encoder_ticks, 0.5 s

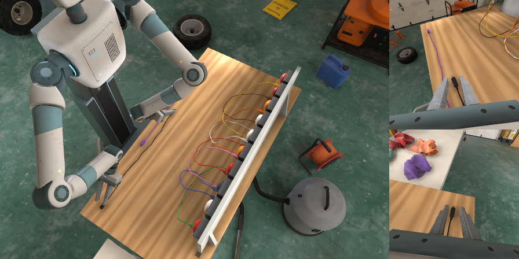R joints 68 52 -132 126 -143 103 3, 329 -476 56, 6 -71 -70, -100 -8 0, 32. L joints 70 -5 -133 111 -107 104 26, 327 121 52, 18 69 -71, 97 -25 0, 32. Torso joints 876. Base. Camera 911 -521 1446, -26 38 -89, 85 53 -2
2822,2635,542,3485,423,3215,2077,32,2840,1987,540,3312,833,3232,2349,32,876,0,0,2048

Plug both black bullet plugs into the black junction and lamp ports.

2792,2623,542,3426,409,3175,2073,32,2816,1998,518,3275,806,3210,2341,32,876,0,0,2048
